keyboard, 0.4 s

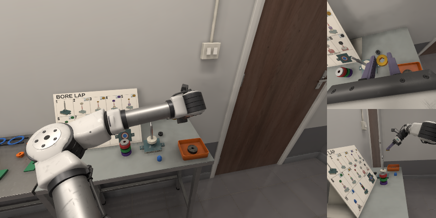R 50 340 536, -17 65 74, 97 0 23, 28. Base. Camera 552, 0 50 87, 100 0 0

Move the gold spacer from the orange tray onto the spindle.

> a84 f2 w12 q1 x28
